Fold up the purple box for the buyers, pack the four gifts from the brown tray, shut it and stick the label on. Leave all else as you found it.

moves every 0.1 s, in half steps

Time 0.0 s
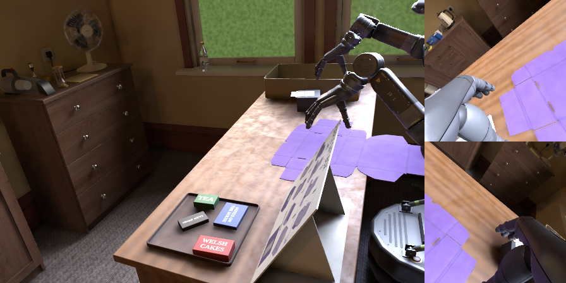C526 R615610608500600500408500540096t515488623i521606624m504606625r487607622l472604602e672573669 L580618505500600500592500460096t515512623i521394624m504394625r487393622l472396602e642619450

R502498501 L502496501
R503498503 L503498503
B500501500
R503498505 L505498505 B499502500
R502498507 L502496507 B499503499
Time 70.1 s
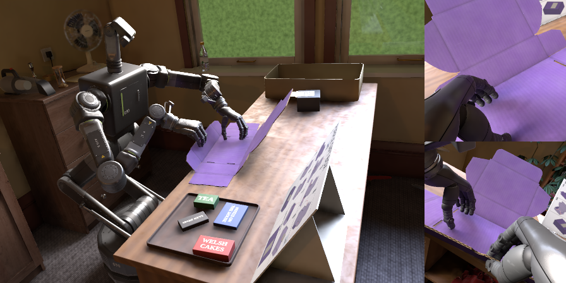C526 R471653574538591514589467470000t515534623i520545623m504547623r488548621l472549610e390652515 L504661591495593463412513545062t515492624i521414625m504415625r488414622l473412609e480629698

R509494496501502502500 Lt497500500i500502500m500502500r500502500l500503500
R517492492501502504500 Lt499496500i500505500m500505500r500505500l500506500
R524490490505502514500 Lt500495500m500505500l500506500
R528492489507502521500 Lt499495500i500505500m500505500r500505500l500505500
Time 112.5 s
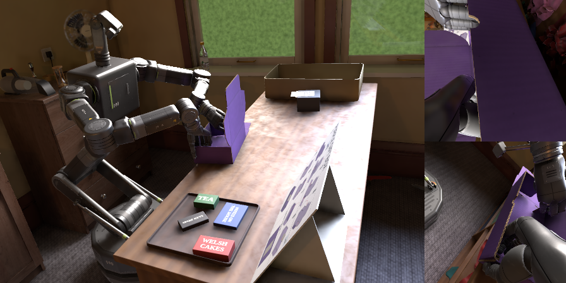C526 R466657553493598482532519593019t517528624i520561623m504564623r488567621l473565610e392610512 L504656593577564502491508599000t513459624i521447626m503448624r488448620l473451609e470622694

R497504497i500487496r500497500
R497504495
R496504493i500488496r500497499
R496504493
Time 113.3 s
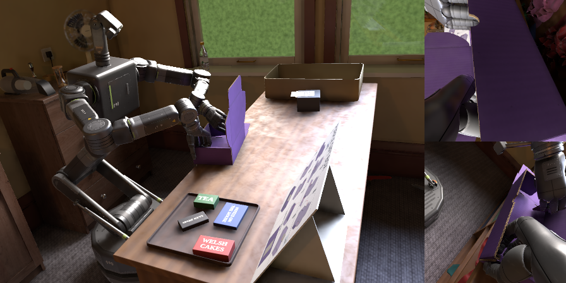C526 R465657551493598482533519593018t516529624i520561623m504564623r488563621l473565610e391609512 L503656593577564501492508599000t513459624i521448626m503447624r488447621l473451609e470622694

Lt503465481i498523489
R497504497501498498500
R497502497512498495500
R495502495525500490500
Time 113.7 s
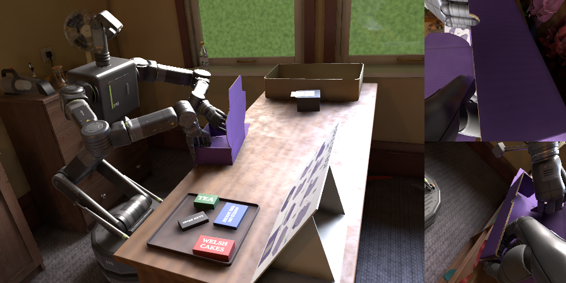C526 R465657551495599486532515593017t516530624i520561623m504564623r488563621l473565610e390611511 L503656593577564501492508599000t512459623i521448626m503447625r488447621l473451609e470622694

R495502495532500488500
R495502495535500487500
R497500495535500487500t499531486r501495499
R499500498530500490500i500486496m500493497
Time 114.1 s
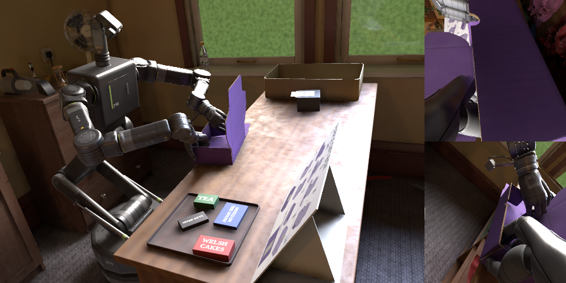C526 R464657550504599512533487594011t516536622i520562624m504563623r488564621l473565610e383617509 L504656593577564501492508599000t512459624i521448626m503447625r488447621l473451609e470622694

R499502504512500495500t498526488r501494498
R502502509494500500500i500486495m500492496r500493497l500499500e506490502
R503504511476500506500t498524489m500493497l500497499 L494504500
R503508513464500511500 L494512500
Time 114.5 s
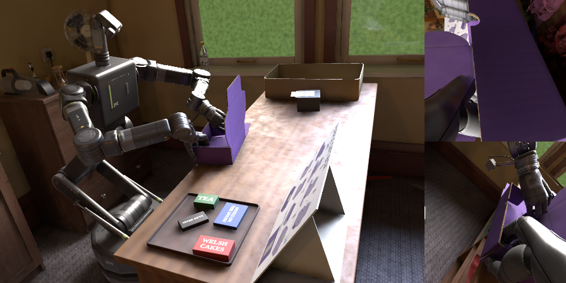C526 R465658550502600506533494594008t516537622i521559623m504561622r488561620l473563609e383616509 L504657593577564501492508599000t512459623i521448626m503447624r488447621l473451609e470621695

R504510516459500514500i500489496l500499500 L492518500
R503512513461500514500 L492520500
R501512511473500509500i500492497m500497498r500497499l500501500 L494520500
Rt498527487i500493498m500498499r500498500l500501500
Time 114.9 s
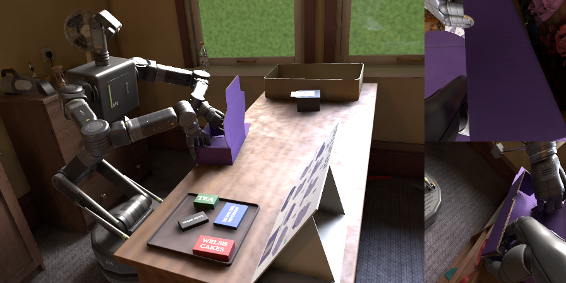C526 R465658551494599485533516593007t516535623i521557622m504559621r488559619l473563609e390611511 L503657593578563501492509599000t511459623i521448626m503447624r488447621l473451609e469623695

hold
R499512504498498499500
Lt509465481i498524488r501503499
L494518500
Rt498522491i500495499l500499500
R499506504t499509497i500498500m500499500r500499500l500499500
R499502502t500499500i500501500m500501500r500501500l500501500
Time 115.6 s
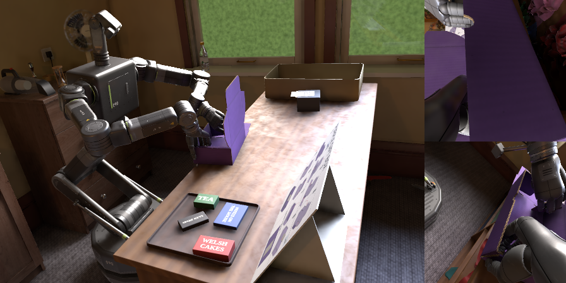C526 R465658551494599485533516593008t516535623i521557623m504559622r487559620l473563609e390610511 L503657593578563501492509599000t512459623i521448626m503447624r488447621l473451609e469623694

R499500502t500499500l500502500
R499496502t499499500i500503500m500502500r500503500l500503500
R498470501t499499499i500503500m500503500r500503500l500503500
R499440502t499495500i500507501m500506501r500507501l500507500
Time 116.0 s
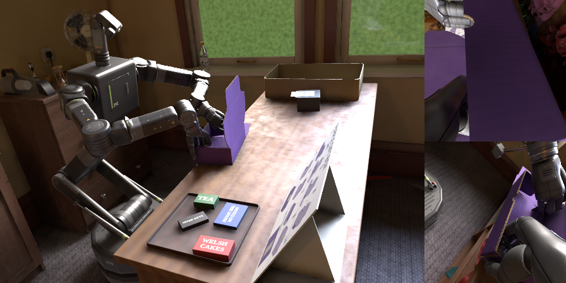C526 R465656551494599484532517593013t516532623i521559623m504561622r487561620l473566609e391610511 L503657593578563500492509599000t512459623i521448626m503447624r488447621l473451609e469623695

R502420499t499492500i501510502m500507502r500507501l500507500e507458496
R507424496t499492501m500505503r500507501 Le501498498
R522446479507500498500t500495501m500504502r500504501
R541468465518500495500i500502501m500502502
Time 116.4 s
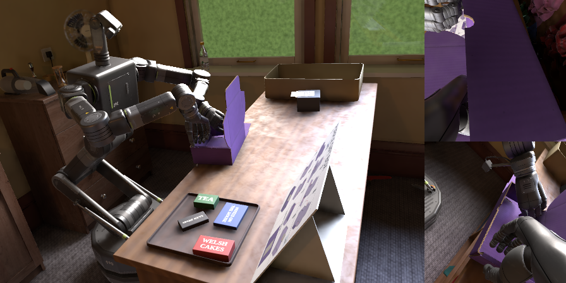C526 R466643550495599484532517593028t515524624i521568625m504568624r487569621l473572609e392602511 L503657593578563500492509599000t512459623i521448626m503447624r488447621l473451609e470622694

R554488453523500492500m500502501
R558494454523500492500r500501500
R540506467514500494500
R516518486
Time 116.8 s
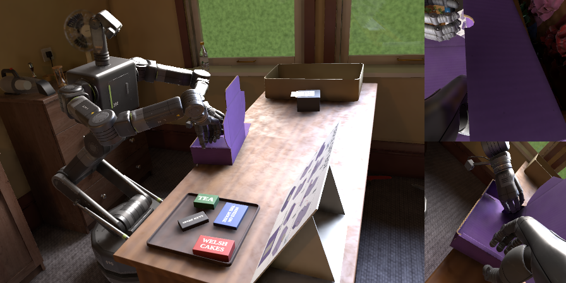C526 R477640542499600499533501595031t515523624i521570625m504570625r487570621l473572609e398604516 L503657593578563500492509599000t512459623i521448626m503447624r488447621l473451609e470622694

R501522498
R498520499500500500500
R498518499
R499520498
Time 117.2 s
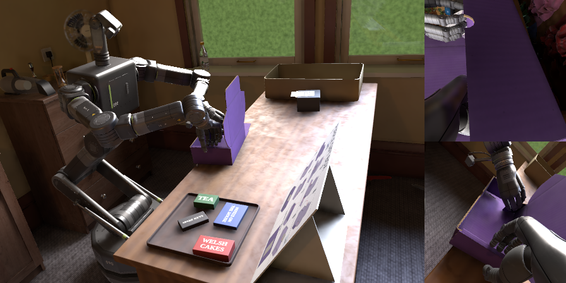C526 R478644541501600501532499595031t515523624i521570625m504569624r487571621l473573609e398606516 L503657593578563500492509599000t512459623i521448626m503447624r488447621l473451609e470622694

R499524498
R497526495m500502502
R497528495m500503503
R496530493m500504504
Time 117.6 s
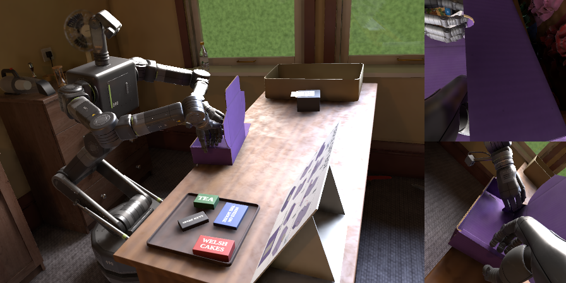C526 R478645542502600501532498595030t515523624i521570625m504567622r487571621l473573609e398607516 L503657593578563500492509599000t512459623i521448626m503447624r488447621l473451609e470622694

hold
hold
R497496497t500494500i500506500m499514506r500506500l500506500
R501466504496502505500t500493500i500508500m499518506r500508500l500508500
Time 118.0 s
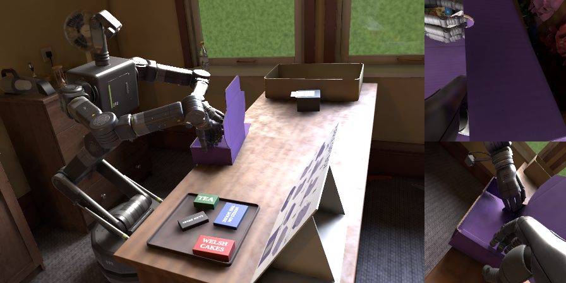C526 R478644542502600501532498595031t515522624i521571626m504568623r487572621l473574609e398607516 L503657593578563500492509599000t512459623i521448626m503447624r488447621l473451609e470622694

R512462530497510503500m499520505e512476503
R523474558498522501500m500503500r500503500e511484505
R529502576499528502500m501496498e511500511
R529520574500528500500m501493498e513510514
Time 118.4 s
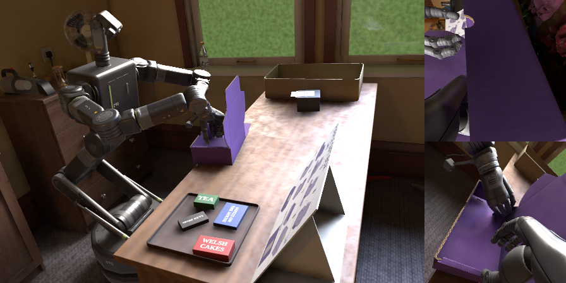C526 R483641554500600500546500589047t515516624i521578625m504580626r487578621l473580609e400604517 L503657593578563500492509599000t512459623i521448626m503447624r488447621l473451609e470622694

R521548558500520500500e509522513
R513568535501510498500
R506584514
R501590502
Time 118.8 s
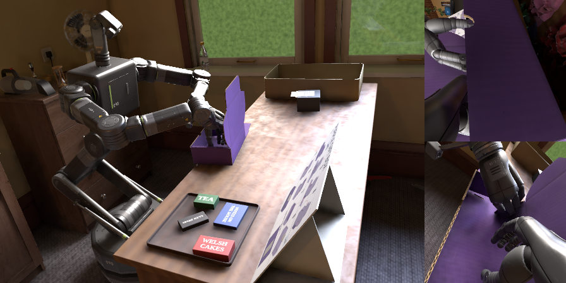C526 R486653560500600500552500585046t515516624i521578625m504578626r487578621l473580609e401610520 L503657593578563500492509599000t512459623i521448626m503447624r488447621l473451609e470622694

R498572499
R498546499500500500500
R498524499
R499526498
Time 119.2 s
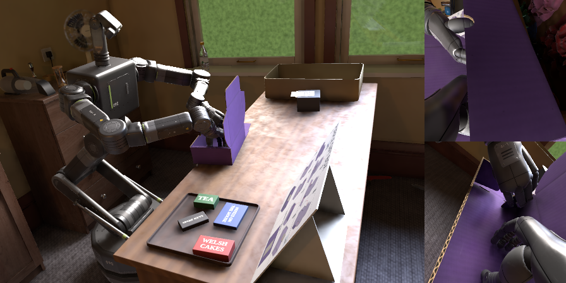C526 R486662560501600500552499585046t515516624i522577625m504577625r487578621l473580609e401615521 L503657593578563500492509599000t512459623i521448626m503447624r488447621l473451609e470622694

Ri499501500
R497526497m499501500
Rt499501501i499502500m499502500
hold
R497518495t500503501i500499501m500498501r500497500l500497500
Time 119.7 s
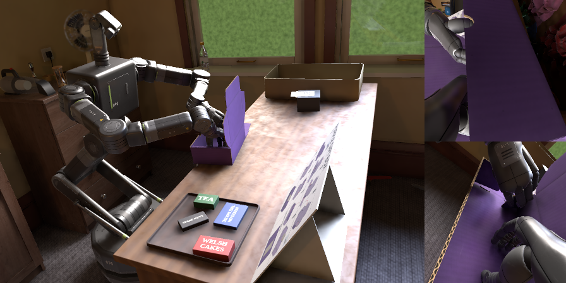C526 R486662560501600500552500585046t515515624i521577625m504577625r487578621l473580609e401615521 L503657593578563500492509599000t512459623i521448626m503447624r488447621l473451609e470622694

R498476499t500505500i500496500m500496500r500495500l500495500e500482494
R499430502e503460490
R501394502t500505500i500495500m500495500r500495500l500495500
R496400499t500504500i500496500m500496500r500496500
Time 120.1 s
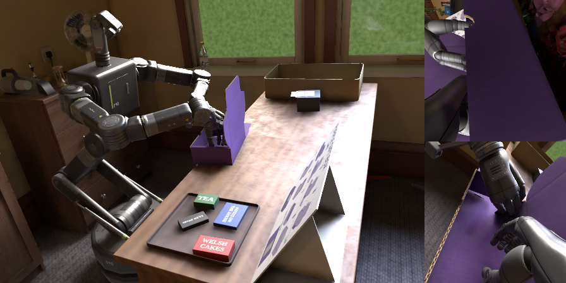C526 R486651561500600500552500585037t515520624i521573625m504573625r487573621l473575609e402609520 L503657593578563500492509599000t512459623i521448626m503447624r488447621l473451609e470622694

R487430480499494502500t500505499i500498500m500499500
R479458457497488503500t502520495i500490498m500495499
R469484438495482503500t500503500i500499500m500499500
R467502433493478504500t501512498i500493499m500495499
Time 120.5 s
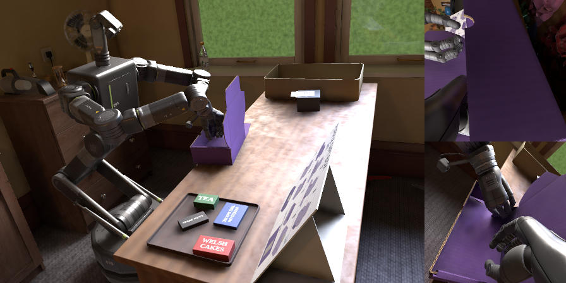C526 R483641555499600498547502588021t516532622i521566624m504570625r487570621l473573609e400604518 L503657593578563500492509599000t512459623i521448626m503447624r488447621l473451609e470622694

R473534453488484507500t499490502i500505501m500501500
R487562480483492508500e501508502
R498582506481498507500i500505501m500502501e511516511
R505582514481500507500e516520519
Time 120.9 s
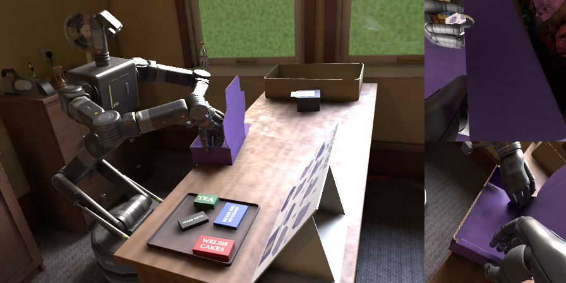C526 R479651547495599487538514591029t515525624i521570625m504569625r487570621l473573609e400606518 L503657593578563500492509599000t512459623i521448626m503447624r488447621l473451609e470622694

R503554511
R501520504
hold
hold
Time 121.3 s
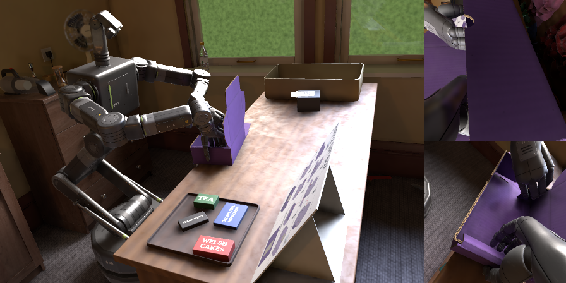C526 R479658548493598483538519590031t515523624i521570625m504570625r487570621l473573609e401608519 L503657593578563500492509599000t512459623i521448626m503447624r488447621l473451609e470622694

R498500499498500501500i500495500r500495500l500495500 L496510501
L496500499
R499498498498500501500i500495500r500495500 L496496499
R497496495i500494500r500501500l500495500 L498492499
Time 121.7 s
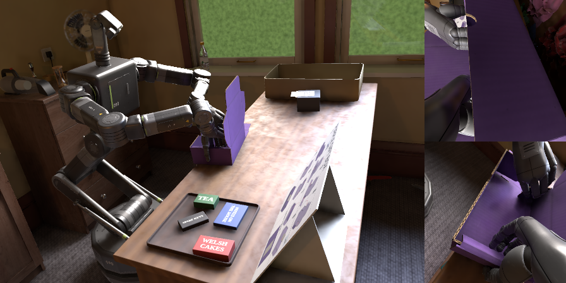C526 R479659548492598481538520590030t515522624i521565626m504570625r487566622l473568609e402608520 L503657593577564501492508599000t513459624i521448626m503447624r488447621l473451609e470621694

R495496495t500500501i500494500l500495500 L498492499
R493496496t500501500i500499500m500499500r500499500
R495496496t501516497i499493498m500496499r500498499
R497496497t503530490i499486494m501492497r500496499
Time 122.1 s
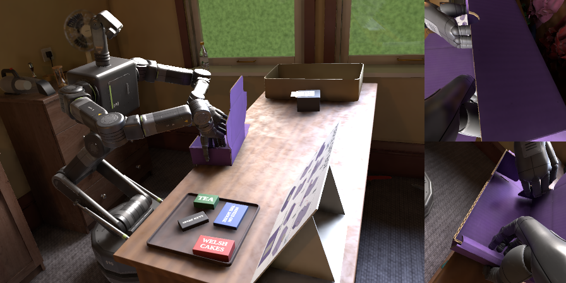C526 R479658547492598481538521590023t515527624i521562626m504567625r487566621l473564609e401608519 L503656592577564501492508599000t513459624i521448626m503447625r488446621l473451609e470621694

R497498497501500498500t504536485i499480491m501490496r501495499
R498496499503500497500t503529488
R498496501505500497500t502527488i499481492m500493498l499497500
R499496502507500498500t502524490i499481493m500494499r500497499l499496500
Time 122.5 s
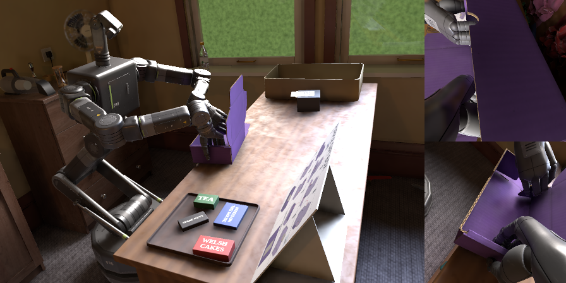C526 R478658546493598483539519590006t516537621i520558623m505561622r488562621l473563609e400608518 L504656593577564501492508599000t513459624i521448626m503447625r488447621l473451609e470621694

R499496502514500494500i500480493m500493499r500496499l500496500 Lt506465481i497524489
R498496499524500490500t503524490r500498499l500496500
R497496497530500488500t502526488i498480491m500493498r500498500
R495498495533500486500t500529487i492483492m500494498l500498499
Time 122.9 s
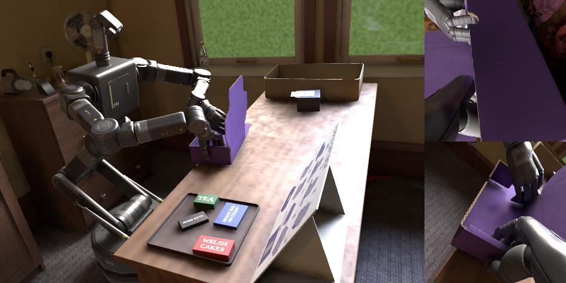C526 R478658546499600497539504592004t518536622i528553624m504557623r488560620l472559609e396612516 L504656593577564501492508599000t513460624i522448626m503447625r488447621l473451609e470621694

R496498493535500485500i491483492l501497499
R497498495533500486500
R499498498521500491500t504528487i501481491m500493497r500497499l505495499
hold
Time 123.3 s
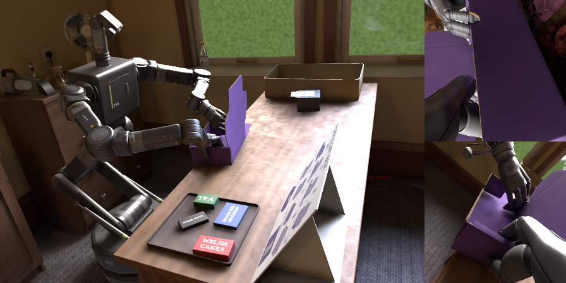C526 R478658545507598517538481591003t515537622i522555625m504557624r488560621l472562610e392618515 L504656593577564501492508599000t513460624i522448626m503447625r488446621l473451609e470621694

hold
R498498506494502500500
R500500508484502504500
R501502511472502511500e518470503 L494506500
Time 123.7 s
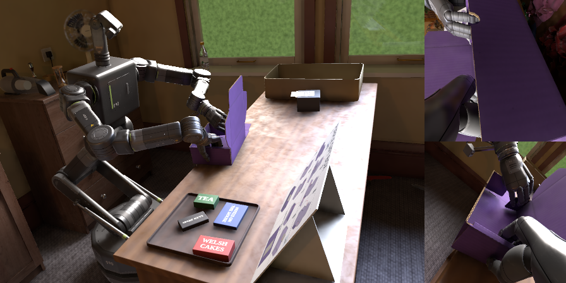C526 R478658545506599513539486591003t515537622i521555625m504557624r488560621l473561610e392617514 L504656593577564501492508599000t513460624i522449626m503447625r488446621l473451609e470621694

R503504511465502515500t503527488i498481491m501492496r500497499l502496498e528462510 L494512500
R503506511462502517500 L494518500
R501508511465500515500 L496522501t505465481
R500508506476500510500t503529487i497483492m500494497l500501500 L496522501
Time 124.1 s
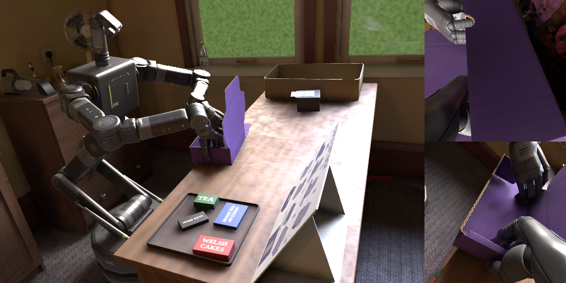C526 R478658546495599486539515591004t515535623i523553624m505555623r488557620l474558608e398610517 L503657593578563500492509599000t512460624i522448626m503447624r488447621l473451609e470622694

hold
hold
Rt505531486i501484493l499501500 Lt508465481
R502506501t504523491i502487495m500496498
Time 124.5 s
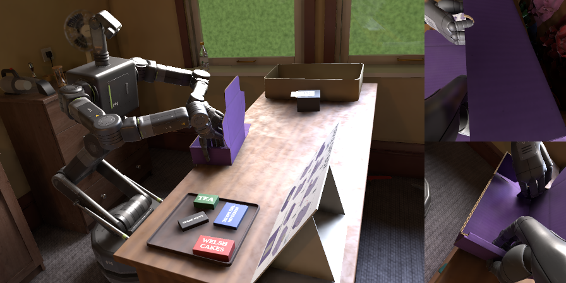C526 R478658546494599485539516591004t514535623i522553624m504555623r488557620l473559609e399609518 L503657593578563500492509599000t512460624i522449626m503447624r488447621l473451609e470622694

R499504502t501508497i500496498m500499499
R497500503t499500500i495501500m500501500r500501500l501500500
Rt499499500i497502500r500502500l501501500
R499494502t500499500i499502500m500502500r500503500l501502500
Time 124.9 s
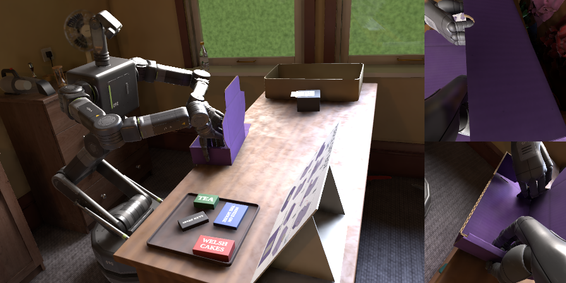C526 R478658546494599485539517591008t513532624i519555625m504556623r488559620l474560608e399609518 L503657593578563500492509599000t512460624i522449626m503448624r488447621l473451609e470622694

R499472502t500499499i499503499m500503500r500503500l500503500
R500444500t500496500i499508500m500507501r500506501l500506500
R500426500t501491500i500513501m500511502r500510501l499510501
R499428498t502491501i501512501m500509502r500508501
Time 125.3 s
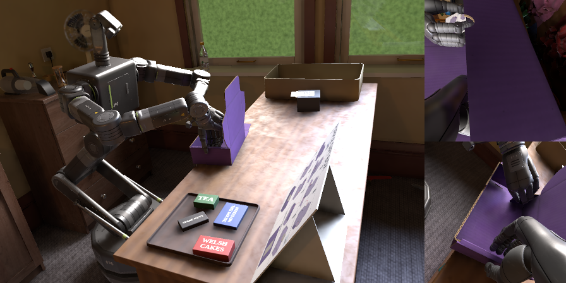C526 R478648547494599484539517591023t514526624i518565625m504565624r488567621l473568609e400605517 L503657593578563500492509599000t512460624i522449626m503448624r488447621l473451609e470622694

R497442489507498498500t501495501i502507501m500506502r500505501l499506500
R495458480514494495500m500503501r500502501
R494476467521492491500t500501500e485496486
R495490464524490490500i501501500l500501500e485506488
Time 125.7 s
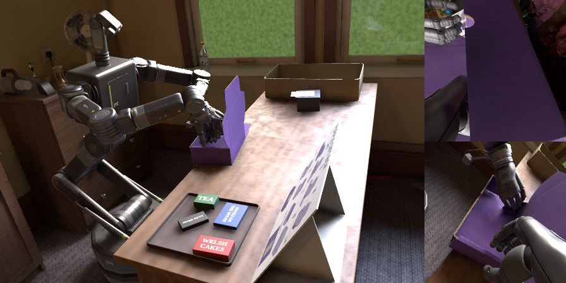C526 R477640542498600495535505593031t515523624i520569626m504570625r488570622l472572609e398602516 L503657593578563500492509599000t512460624i522449626m503448624r488447621l473451609e470622694

R497506472517494492500
R498520491507496498500
R498524499
R499518502
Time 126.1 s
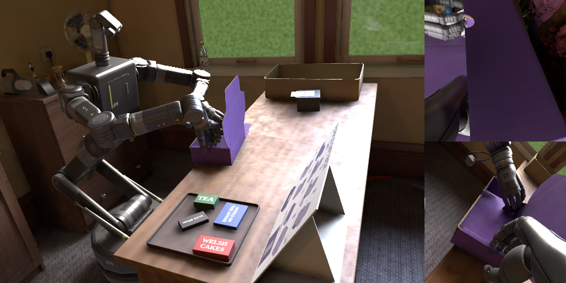C526 R477644540501600500533500594031t515524624i521570625m504569625r488570622l472573609e397605515 L503657593578563500492509599000t512460624i522449626m503448624r488447621l473451609e470622694

R499516502
R500522500
R498526499m500502501
R499528498
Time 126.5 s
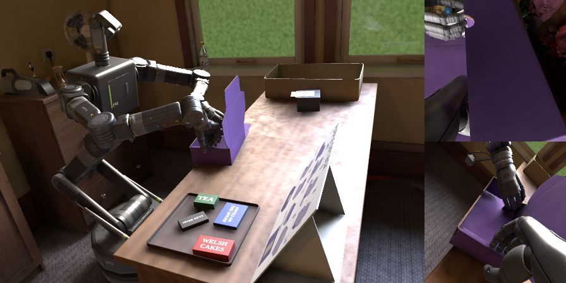C526 R477644541502600501533498594029t515524624i521568624m504567624r488570622l472573609e396606515 L503657593578563500492509599000t512460624i522449626m503447624r488447621l473451609e470622694

R499532496
R499534496m500504502
Ri500504502m500505503
Rm500506503
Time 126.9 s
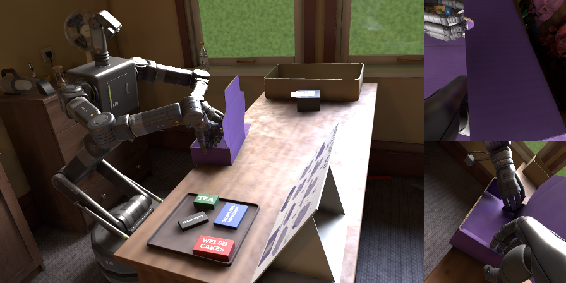C526 R477644541502600502533498594028t515524624i521567624m504567623r488570622l472573609e396607515 L503657593578563500492509599000t512460624i522449626m503447624r488447621l473451609e470622694

Ri500505502m500507504
Ri500506502m500508504
R499526496t500497500i500509502m500512504r500503500l500503500 L498518499t506473487i498518492m501506497r500502499
R500498500t500492500i500516501m500518504r500508500l500507500 L498506499t502490497i499506498m501502499r500501500
R504472509496502505500i500517500m500520503l500507500 L498494499t500501500i501500500m500499500r500499500
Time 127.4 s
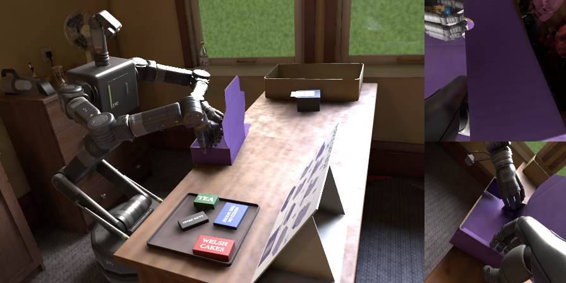C526 R477644540502600502533498594031t515522624i521569625m504569624r488572622l472574609e396606515 L503657593578563500492509599000t512460624i520448626m503447625r488446621l473451609e470622694

R517466538497512503500m500518502 L500490500i501499500m500499500r500499500l500498500
R525474561498522501500i500499499m500500499 Lt500501500i501498500m499498500r500498500l500497500
R527498576498528499500i500494500m500492498e513496512 Lt500501500i500496501m500497500r500497500l500496500
R529518576498528499500e515504514 L491490504t501504500i501491501m500494500r500495500l500494500
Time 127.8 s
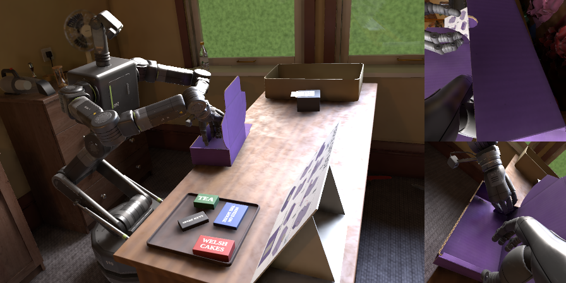C526 R482640550500600500545500589051t515516624i521581625m504583626r488578622l472580609e399604516 L503656593577564501492508599002t512464624i521448626m503445625r488444621l473448609e470621695

R523546558500520500500m500495499e514518516 L463470500t502511499i501481499m500489500r500492500l499487500
R513570535 L435448501499500502500t503517500i500481499m500486501r500488500l500482500
R505586514501504498500 L432440506491498510500t502518500i499483499m501485501r500485500l499482501
R498592506 L448452517483498522500i499487499m501487500l500487501
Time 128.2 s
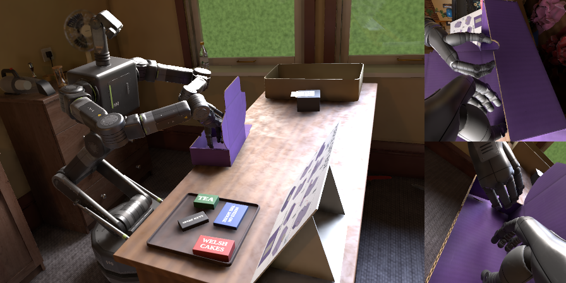C526 R486653559500600500553500585047t515516624i521578625m504578625r488578622l472580609e401610519 L493648593575566499492511599034t515479624i521429626m503430625r488432621l472431610e471619694

R498572501 L474466526474496534500t500506500m501492500r500490500l500489500e493486548
R500548500 L490476535467496543500i500497499l501493499
R500526500 L498482537465496546500
R496526499 L496484536465496546500
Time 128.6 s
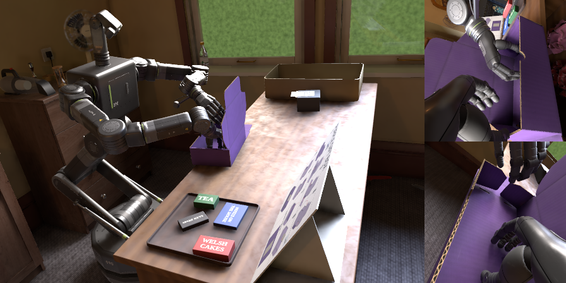C526 R486662559501600500553499585047t515515624i521577625m504578625r488578622l472580609e400615520 L489643599555582485484528595047t515485624i521422625m504423625r488422621l473420609e468617707

R496526499 L499484535465496546500
Rt500502500 L499486535464496548500
Rt500503501 L499486535464496548500
Ri500502501 L499486535465494546500
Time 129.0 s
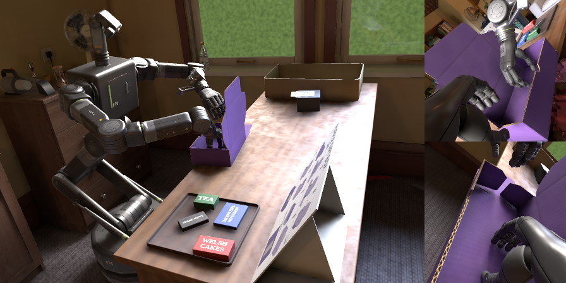C526 R486662559501600500554499584047t515514624i521576625m504577625r488578622l472580609e400615521 L487640605527589464469543585047t515485624i521422625m504423625r488422621l473420609e461616721

Ri500503501 L499486535465494546500
Rt500504501 L497488532465496544500
L500492521478498529500
Rt500504500i500504500 L502496507
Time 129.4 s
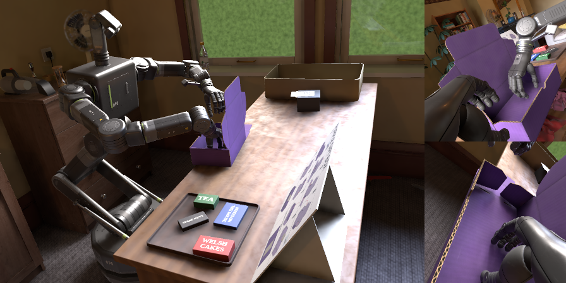C526 R486662559501600499554500584047t515515625i521576625m504578625r488578622l472580609e400615521 L486637611503583445453550573047t515485624i521422625m504423625r488422621l473420609e455614731

R497528497t500504500 L501498498499500502500
hold
Rt500505499 L505500497501498498500t500502500i500498500m500497500r500498500l500498500
L534504499501488496500t500507500i500492500m500492500r500492500l500492500
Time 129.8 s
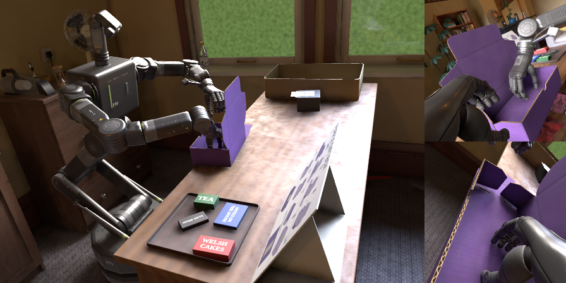C526 R486662559501600499554500584047t515515625i521577625m504578625r488578622l472580609e401615521 L486637611503583445453550573048t514485624i521422625m504422625r488422621l473419609e455614731

Ri499504501 L562506500502476492500t501513500i500487500m500487500r500487500l500490499
L581510499502466492500t501517500i500483500m500484500r500483500l500488497e510528478
L584510496502464494500t500514500i500486500m500486500r500486500l500491497e513532468
Rt500506500 L582508487504464499500
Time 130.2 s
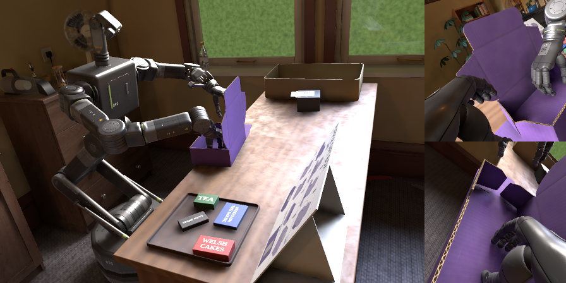C526 R486662559501600500553499585047t515515624i521577625m504578625r488578622l472580609e400615520 L498639612516583447443552564077t515499624i521407626m504407626r488406621l473408608e457619727

L574504479506468500500l500497499
Ri500505500 L556504476508472502500l500497499
L543502479507478506500
Rt500506500 L532498482506482508500
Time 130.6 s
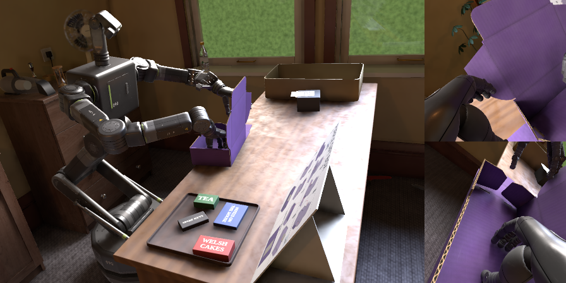C526 R486662559501600500553500585047t515515624i521578625m504578625r488578622l472580609e400615520 L513640608525586456429548552088t515505624i521401625m504403626r488401621l472402605e461624717

Ri499505501 L525498486506486508500
L511498491508490510500
L498500499510490515500m499497500
Rt500506500i500504501 L472508519513488520500
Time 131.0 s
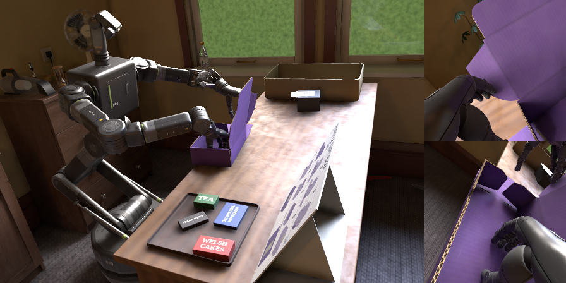C526 R486662559501600500553499584047t515516624i521578625m504578625r488578622l472580609e400615520 L515639607522590462421539548088t515505624i521402626m504402626r488401621l472402605e464623711

L452516532514486525500m499498499
L454530531513486527500
L468540520513484528500e504496495
L479548509513484528500m501501500
